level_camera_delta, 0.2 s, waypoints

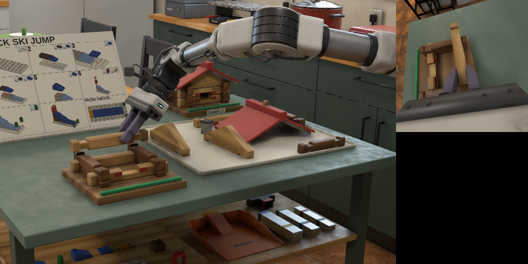R -170 458 1506, -56 75 -35, -53 0 84, 21. Base. Camera 545, 1 28 96, 100 -2 0

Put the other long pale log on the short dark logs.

R500517500500502500479 B500500500
